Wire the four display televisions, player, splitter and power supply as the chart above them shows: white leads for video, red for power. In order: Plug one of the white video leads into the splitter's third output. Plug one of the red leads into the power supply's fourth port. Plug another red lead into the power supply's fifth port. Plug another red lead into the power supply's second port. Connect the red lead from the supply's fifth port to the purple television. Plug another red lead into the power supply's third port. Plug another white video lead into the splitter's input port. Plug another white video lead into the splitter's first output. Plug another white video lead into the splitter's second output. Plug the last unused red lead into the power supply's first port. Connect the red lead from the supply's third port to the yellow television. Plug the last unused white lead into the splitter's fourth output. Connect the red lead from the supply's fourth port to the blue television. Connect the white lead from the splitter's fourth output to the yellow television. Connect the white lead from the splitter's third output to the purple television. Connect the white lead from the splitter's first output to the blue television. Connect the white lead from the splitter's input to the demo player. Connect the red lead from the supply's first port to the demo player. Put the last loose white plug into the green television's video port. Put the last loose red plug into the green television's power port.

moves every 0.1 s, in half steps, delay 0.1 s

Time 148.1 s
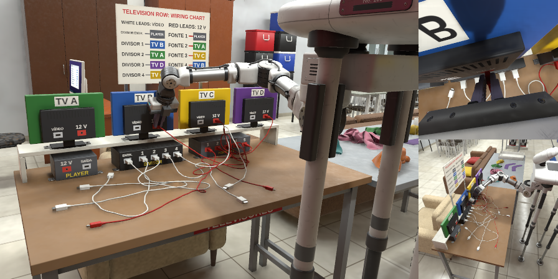C514 R450570590475587543586500551011e555516571

R493498513
R497498506508500506500
R500498500510500507500e514488500
R501498499508500506500
hold
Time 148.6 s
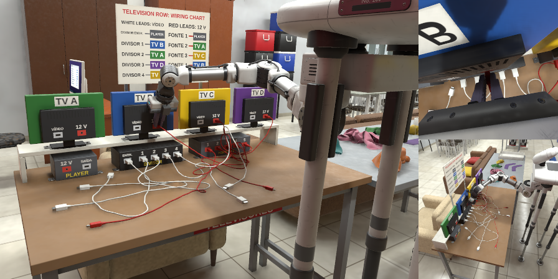C514 R450570590475587542586500551011e555515571

hold
R501496499500500500516
hold
hold
R501500499
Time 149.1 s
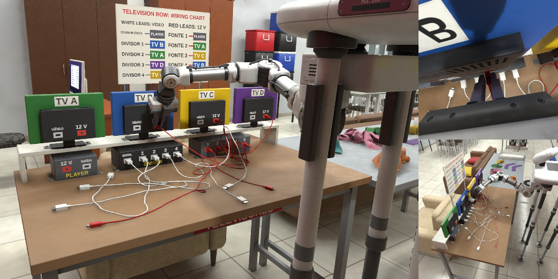C514 R450570590474586543586500552021e555515571

R501500499
R509486486
R519470468500500500508
R533464442
R547468423e534492506
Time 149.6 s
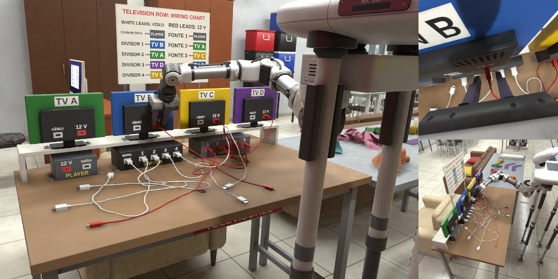C514 R452567586474586543586500552035e557513571

R562482406497492500500e547500510
R573498400497482500500e564498510
R584518409499460499500e590506512
R590534423500438500500
R591548441500424500500
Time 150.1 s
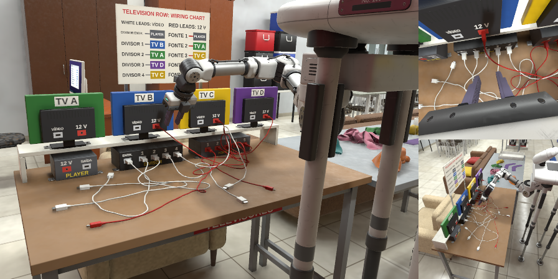C514 R470564563468586539577500564035e573511573

R590554454501416499500
R588554458501412499500e642574487
R588554458500412500500
R588556458499414499500
R588558461501414499500
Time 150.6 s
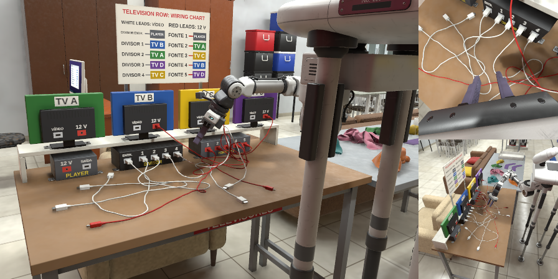C514 R494578550450587506512499599035e609529572

R588558461501412499500
R585556461500416497500
R575548465499426499500
R561540471500438500500
R544528479500456500500e513516487
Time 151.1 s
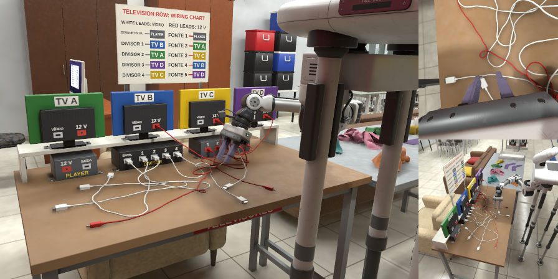C514 R516592539460587470440500580035e630548562

R530518488500472497500e504504496
R514510494500486497500e500502500
hold
R500500500
hold
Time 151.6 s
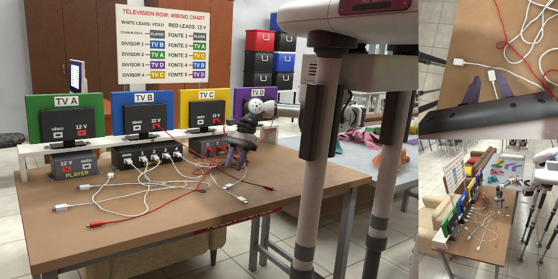C514 R523596536469587461422500563035e632551561

R500502500
R499518501500502500500
R496536501500504500500
R494550500500504500500
R496554501500504500500
R496548501500504500500e500516497
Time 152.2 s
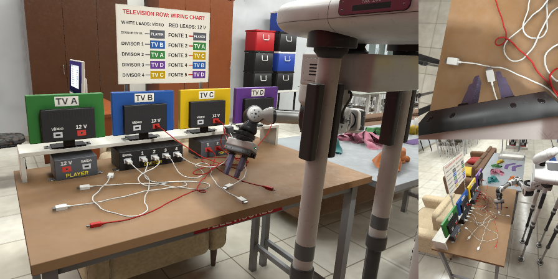C514 R522604536468587462424500565035e632554560

R499538501
R500530500
R500524500500500500465
R500514500
hold
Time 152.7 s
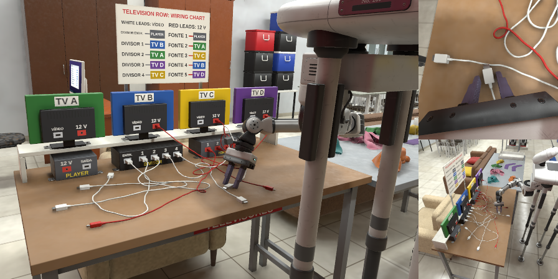C514 R522612536467586462425500566035e631558559

hold
hold
hold
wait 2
R499484501
R497460503504504501500
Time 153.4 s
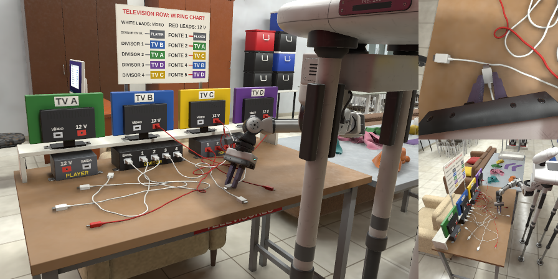C514 R522613536467586462425501566020e631559559

R497434511501512501500
R496422524500524500500e511458500
R490430544499548501500e520456492
R485444562499568501500
R485452573499578501500
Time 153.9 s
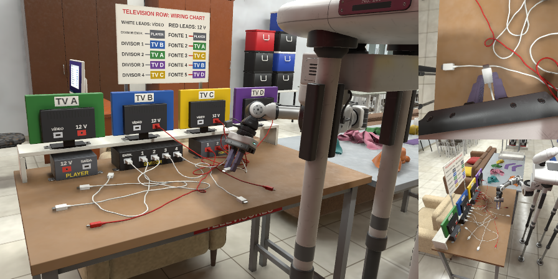C514 R521597542460587471440499580020e634550559

R485456573499580501500e511456494
R485458573500580503500
R485458573500580500500
R485458573500580500500
R484458572499580501500e463448525
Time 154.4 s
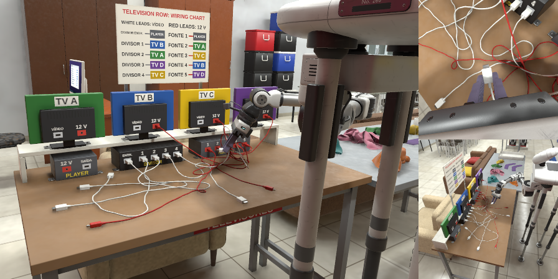C514 R517585561451587505509499600020e636539558

R485458573499580501500e454442528
R484460575499578501500e440442531
R475466583500570500500
R467474592500560500500
R460486593500542500500e428482532
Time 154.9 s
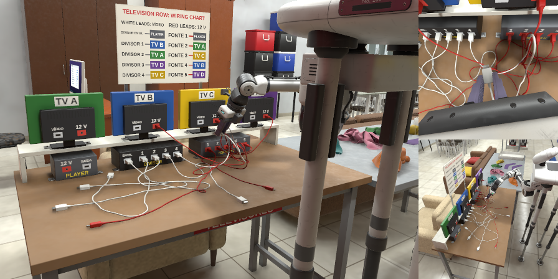C514 R512575582466587536572499569020e622525566

R458496586500526500500e438490525
R460502576e449500519
R464506566501504501500
R473506549
R483504531
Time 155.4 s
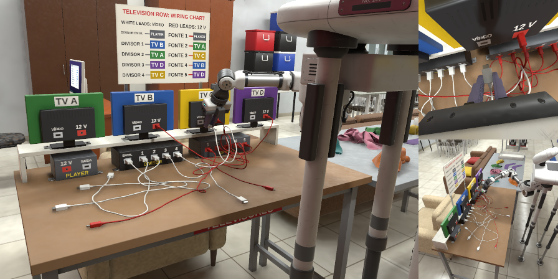C514 R501573604475587543586499551020e606523573

R491502514
hold
hold
hold
R500498508
R497494517
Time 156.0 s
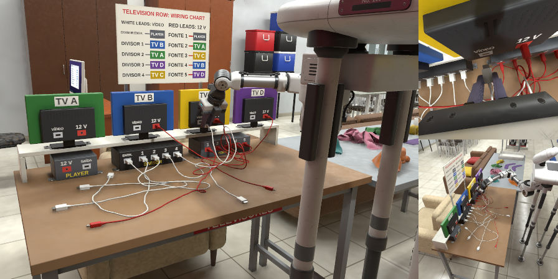C514 R498573608475587543586500551020e603525574

R496494518
R496496516
R496498513
R494498511
R494500511
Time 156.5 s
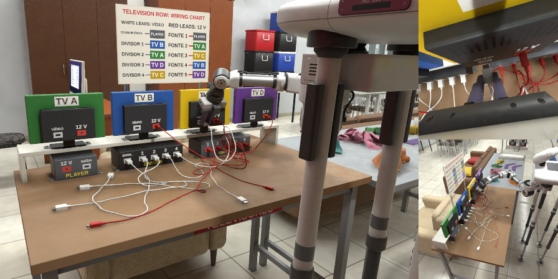C514 R497572612475587543586500551020e602525574

R493500513e490494501
R493500513
R490502515
R489502520501498499500
R487502521
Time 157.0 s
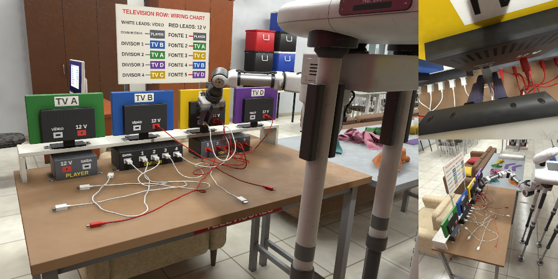C514 R496572615475587542586500551020e599524575

hold
hold
R496502507
R500502500
R500502500503500503500
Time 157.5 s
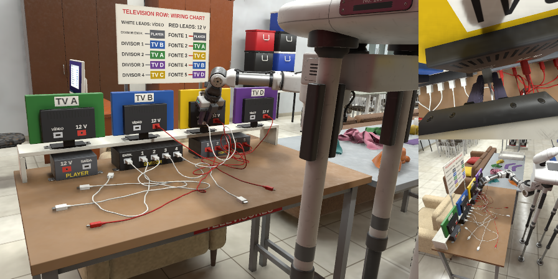C514 R496572616476588542586499552020e598524575

R499502499
hold
hold
R500502500500498500515
hold
hold
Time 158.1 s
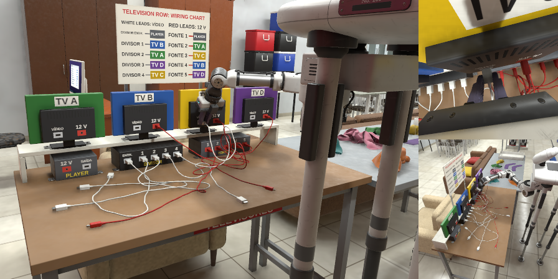C514 R496572616475587543586499552020e599525575

hold
hold
hold
R506492492
R514476478499500501500
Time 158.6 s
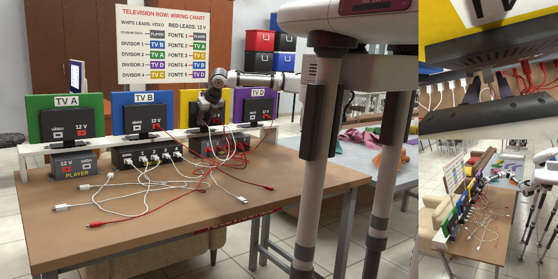C514 R496572615475587543585499552035e599525575

R526464455e534474486
R540462432e545470481
R550472411500496500500e560478475
R558486396499488501500e575488468
R556502389500468500500
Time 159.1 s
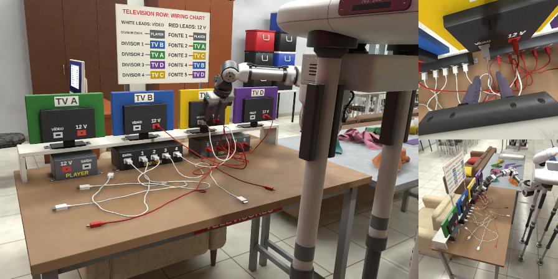C514 R505564598473587542584500554035e609520571

R546514390500442500500
R533524400500424500500
R523530415500416500500e565564467
R516532422501412499500
R513534425501412499500
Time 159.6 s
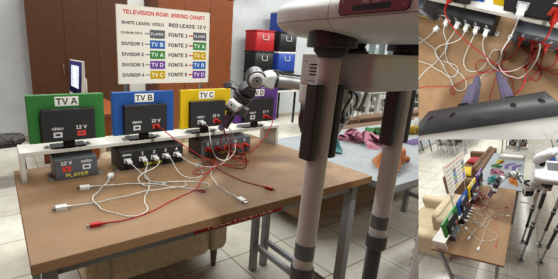C514 R516570572454587520539500592035e631530561

R513534425499412499500
R515532427499412499500
R516532425500414500500
R516532425501414499500e482542510
R516532425501412499500e467532518
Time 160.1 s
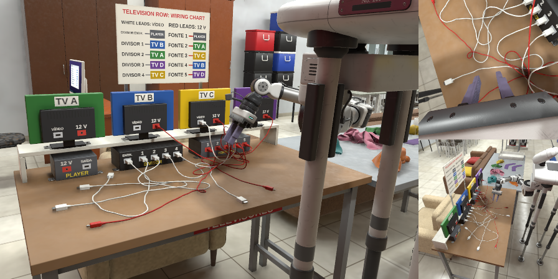C514 R520578552454586480460500591035e635548559

R516532425501412499500e459530524
R516532425500412500500e449526528
R518532424499412499500e442522532
R518532427501414499500e435518533
R518532427501414499500e428514535
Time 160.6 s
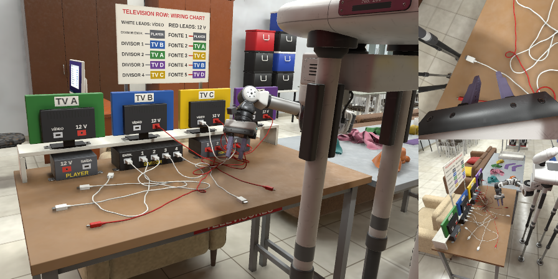C514 R525586532484586452406500533035e624556565

R518532427500414500500e418512533
R518530427500414500500e408510532
R516528434501422499500e406510527
R513524442501432499500e412508522
R510518456500448500500e432506514
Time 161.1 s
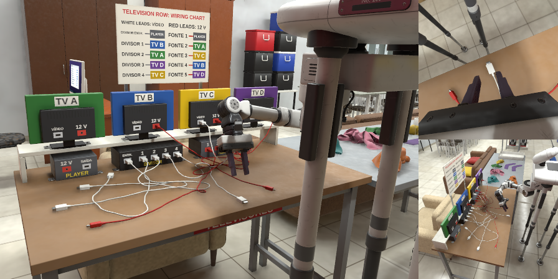C514 R530594514522587455409501458035e601559573

R506512472500466500500e455492511
R504506484500482500500e474480508
R501502493500492500500
hold
hold
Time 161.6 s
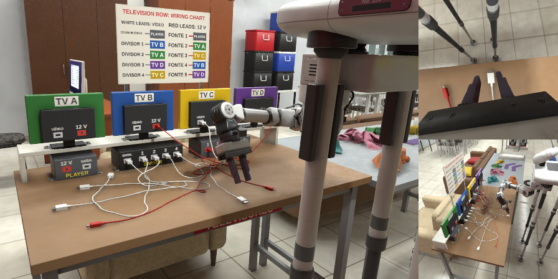C514 R531596508532587461422501438035e590557576

hold
R499518501499506501500
R497536503499512501500
R499546504501514501500
R499550504501514501500
R497546503500510500500e518516493
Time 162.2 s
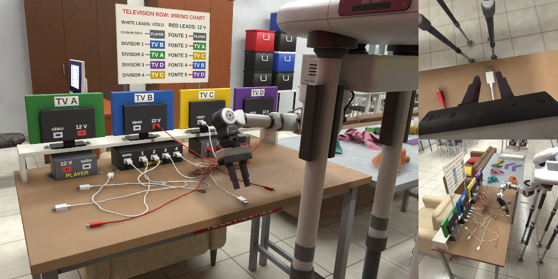C514 R531603509528587459418500443035e593561574

R497538503500506500500
R499530501
R500522500500500500465
R500512500
hold
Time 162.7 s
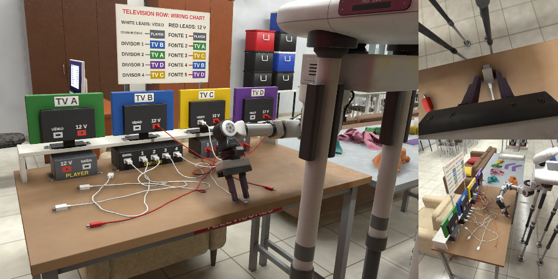C514 R530612509526586457415500448035e596565573

hold
hold
hold
hold
hold
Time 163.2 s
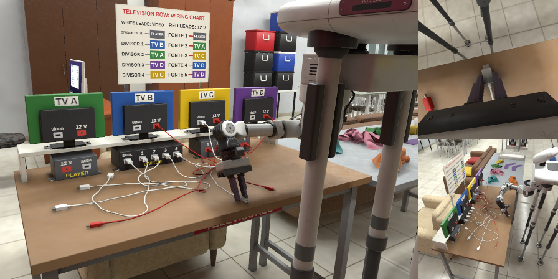C514 R530612509527587458415500448020e596565573

hold
R499484499
R499460501500504503500
R506436517500514503500
R515428535499528501500
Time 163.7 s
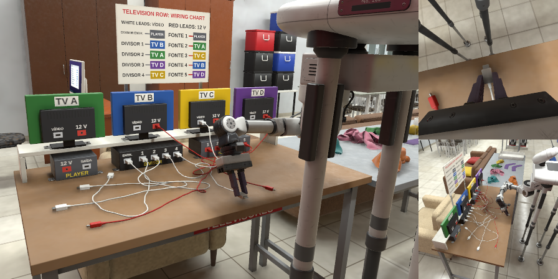C514 R530607510524587457414499450020e596564573

R525440565499552499500e606468474
R535460589499570499500e639474450
R539470602499580499500e646484432
R540474604500582500500e628488422
R540476604500582500500e608492419
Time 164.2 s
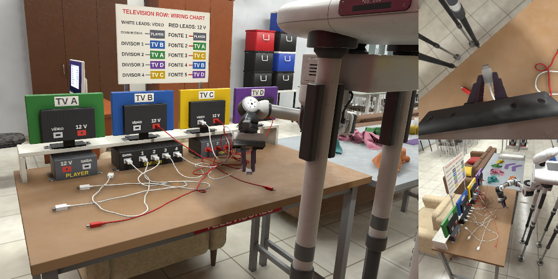C514 R538594530497587450400499504020e625557564

R540476604500580500500e591490422
R540474604500580500500e574486427
R539474605500582500500e563484433
R540476604500582500500e551484438
R540474604500580500500e544482445
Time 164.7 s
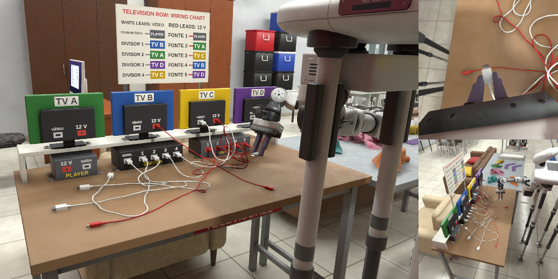C514 R548587558464587466431499572020e649554543

R540474604500580500500e536478454
R540474604500582500500e527478462
R540474604501582501500e520474469
R541476602501580501500e514468478
R543476604500580500500e510460490
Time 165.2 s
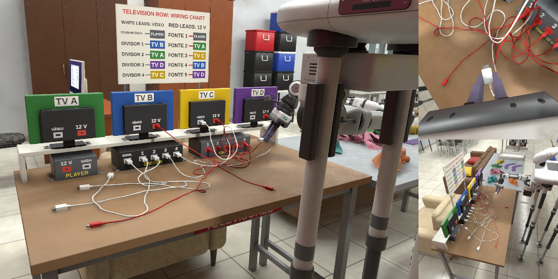C514 R559580586450587500500500600020e658548532

R540474604500582500500
R540472604500582500500
R537472604501580501500e489444520
R526480606501572501500e474450539
R509486609501560499500e460458559
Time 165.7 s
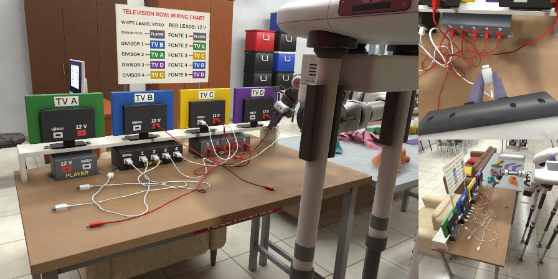C514 R569573614463587534568500573020e657536533

R488498605500542497500e447476572
R471500596501524499500e441484572
R462504582500510500500e443496565
R461506569500504500500e447500555
R468508548
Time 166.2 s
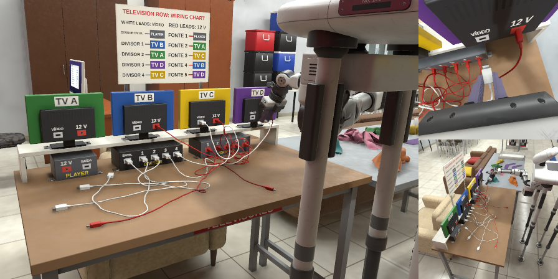C514 R564572639474587542586500552020e644530550

R479506530
R489502514
R496502504
hold
hold
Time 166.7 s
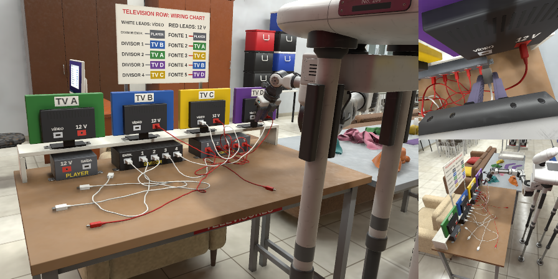C514 R560573645475587543586500551020e638530556

hold
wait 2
R497496511
R496492521
R496492521
R497494517
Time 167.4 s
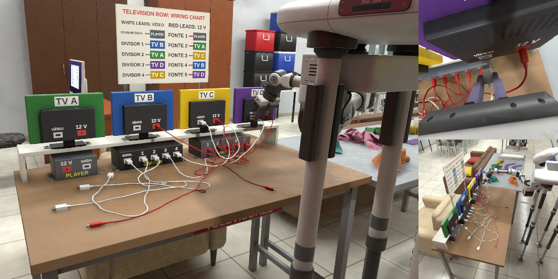C514 R559572648475587543586500552020e636531557

R496496513
R493498510
R494500511
R493500513
R491500514
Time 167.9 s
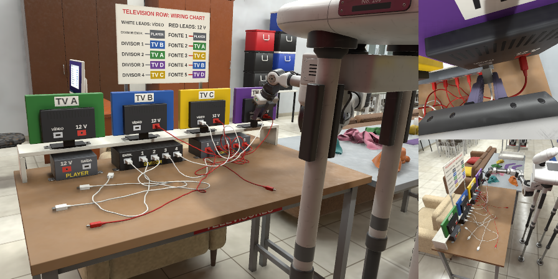C514 R558571651475587543586500552020e633531560

R491500514e486498511
R489500517e486498511
R489502520e486500511
R490502515503500503500e491500506
hold
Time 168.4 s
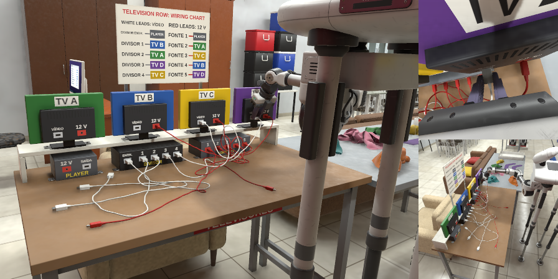C514 R557571653475588541586500551020e630530562

R496502504
R500502497
hold
R500500497
hold
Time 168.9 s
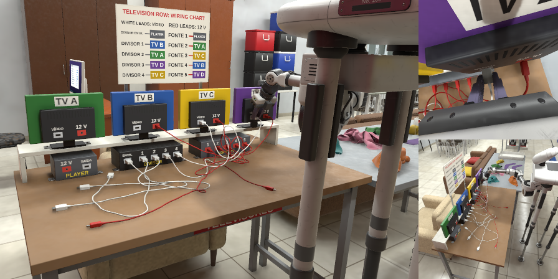C514 R557571653474587543586500551020e631530561

hold
R500500497500498500515
hold
hold
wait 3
R506492492
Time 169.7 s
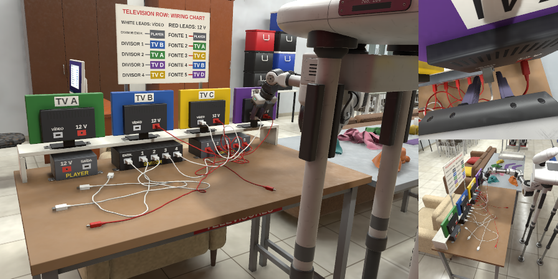C514 R557571653474587543585500552035e632530561

R514478478
R527466456
R539462434499500501500e556476448
R543470410499498501500e566482436
R536484389500494500500e571494424
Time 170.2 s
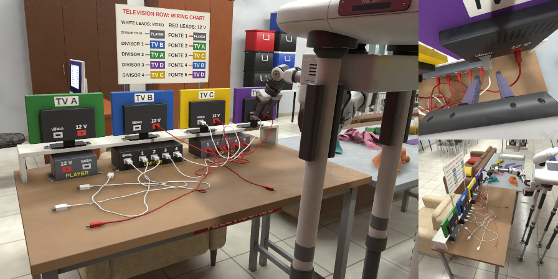C514 R562566644474587543585500552035e639527554

R501500384500488500500e553496437
R450510395500482500500e524502471
R407518411497476500500e493502510
R388522425497472500500e474502534
R383524432500472500500e463504545
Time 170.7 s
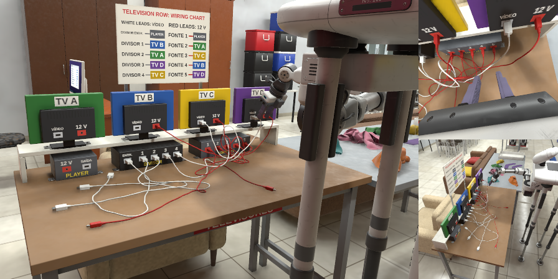C514 R557566616469587539578500562035e649526543

R382522434500474500500e453502552
R382520434499474501500e444502555
R380520435499472501500e436502557
R382522434500472500500e426502559
R382522434500474500500e425504557
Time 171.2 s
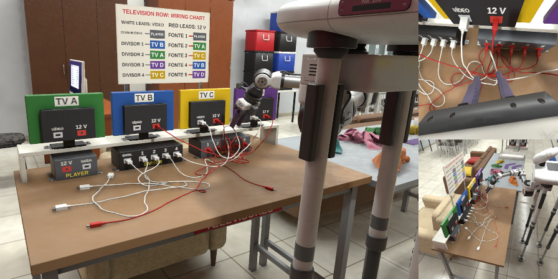C514 R526572598460587530560500580035e636527557

R383522435500474500500e412506556
R383522435499474501500e408508551
R385520434499472501500e402510546
R385522434500472500500e396506540
R385522434500474500500e388510534
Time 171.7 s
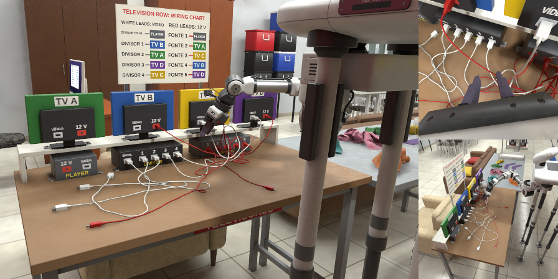C514 R494578581454587519539501592035e611528571

R383522435501474501500e387516527
R385522434501474501500e384516519
R385522434500474500500e381514510
R385522434500474500500e381516502
R385522437500474500500e381522493
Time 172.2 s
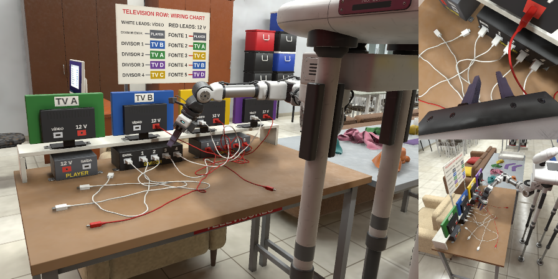C514 R463584563451587507515500599035e580531578

R385522437500474500500e384522485
R386522435500474503500e387522476
R386524435501474501500e386522466
R385522437500474500500e386526458
R385522437500474500500e387524448
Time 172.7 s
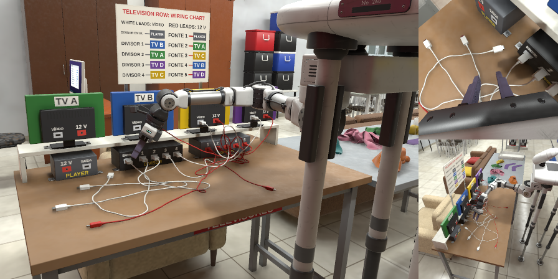C514 R432590546451587495491500600035e548537572

R389522438501474501500e389524438
R397522444501476501500e402524434
R411516453500480500500
R431512464500486500500
R455510477500492503500
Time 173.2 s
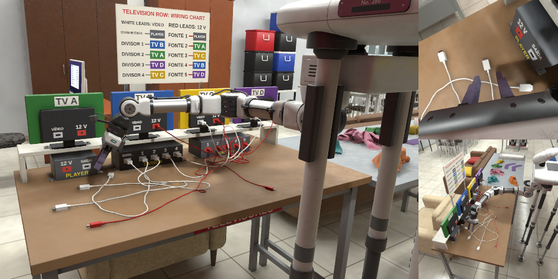C514 R404595529454587484468501595035e520543556

R475504491500496503500
R490500498
hold
hold
hold
